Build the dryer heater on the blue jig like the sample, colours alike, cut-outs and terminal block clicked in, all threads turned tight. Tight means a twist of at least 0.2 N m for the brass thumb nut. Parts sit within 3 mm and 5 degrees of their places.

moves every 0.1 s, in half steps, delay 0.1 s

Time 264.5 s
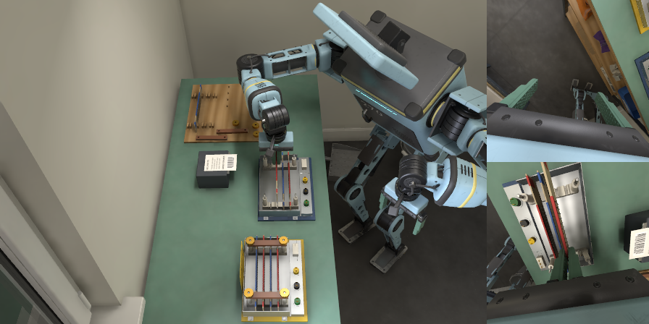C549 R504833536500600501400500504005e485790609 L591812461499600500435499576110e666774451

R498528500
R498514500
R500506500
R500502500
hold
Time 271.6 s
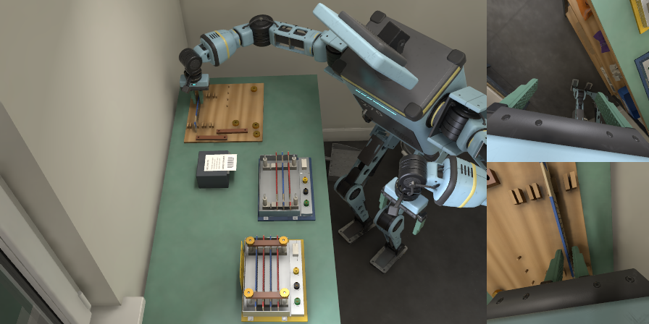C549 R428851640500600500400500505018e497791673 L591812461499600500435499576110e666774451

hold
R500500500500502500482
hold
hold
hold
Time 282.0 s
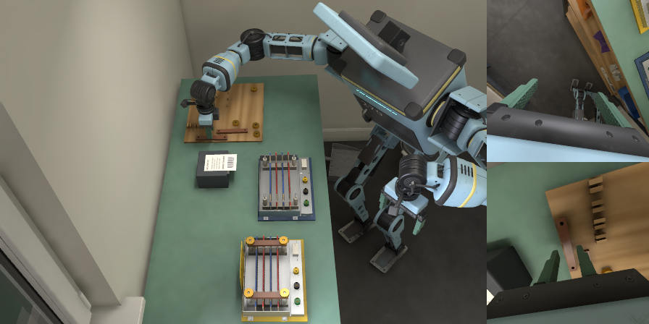C549 R442851594501600500507500600033e488794655 L591812461499600500435499576110e666773451

R502526500
R500522500
R500516500
R500508500
hold
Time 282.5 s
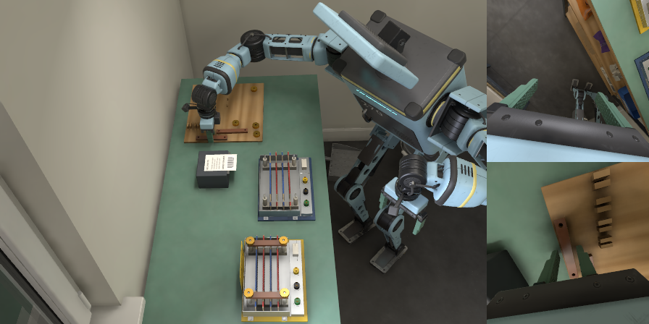C549 R442857594500600500507500600033e489796655 L591812461499600500435499576110e666773451

hold
R500500500500500500467
hold
hold
hold
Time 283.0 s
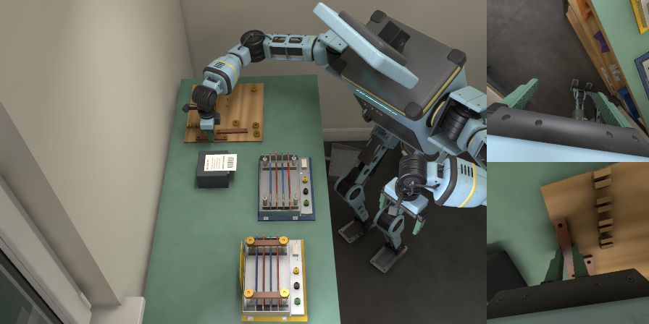C549 R442857594500600500507500600017e489796655 L591812461499600500435499576110e666773451

hold
hold
R500482500
R500464500
R503444497
R513434493
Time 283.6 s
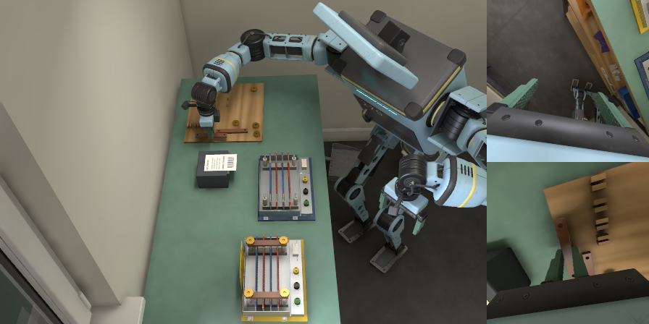C549 R443852594500600500507500600017e489795655 L591812461499600500435499576110e666773451

R536434478e498476500
R561442464e497478497
R577454454502500500500e495484489
R584464448502498500500
R588474447
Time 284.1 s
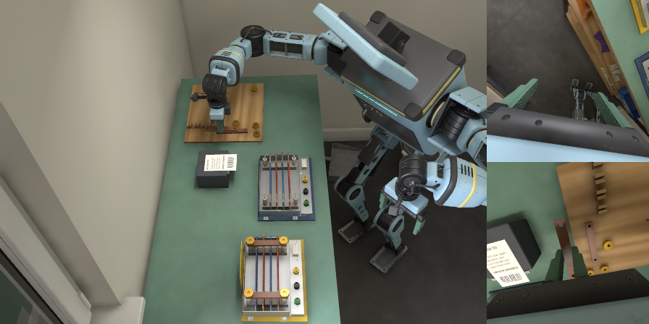C549 R456837585500600500507500600017e488790655 L592812461499600500435499576110e666774451

R588476447
R588478447
R589478446500498500500
R589478444e490488453
R587478445
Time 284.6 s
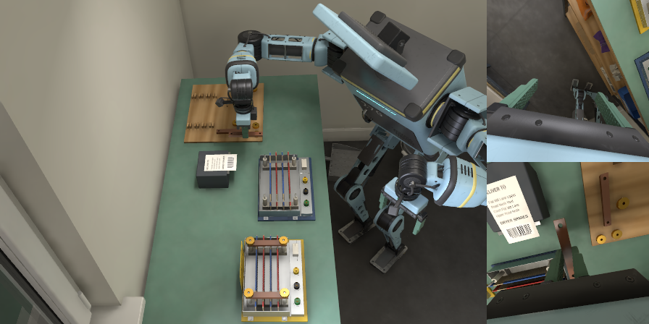C549 R480831570500600501505499600017e485789646 L591812461499600500435499576110e666774451

R587480445500498498500
R588486447
R580498451
R570512457
R546528472e501506463
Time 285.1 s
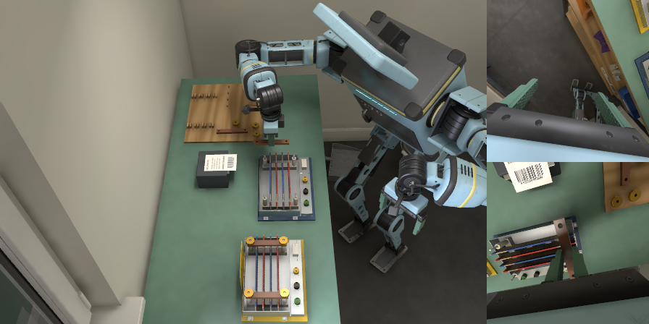C549 R503828555500600501504499600017e483787629 L592812461499600500435499576110e666774451

R523540486
R507534494
R501522498
R500510500
R500506500
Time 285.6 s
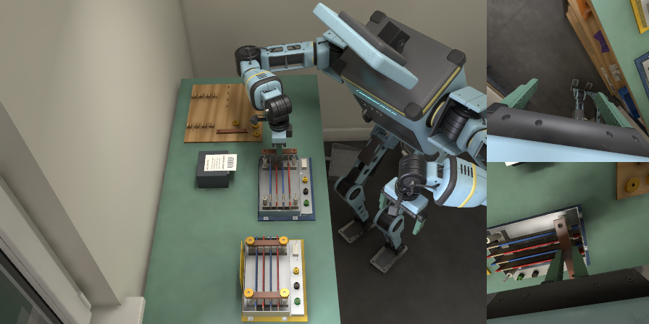C549 R507835552501600501504499600017e484790624 L591812461499600500435499576110e666774451

R498504500
hold
R500500500
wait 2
R500504500
R500510502498498500500
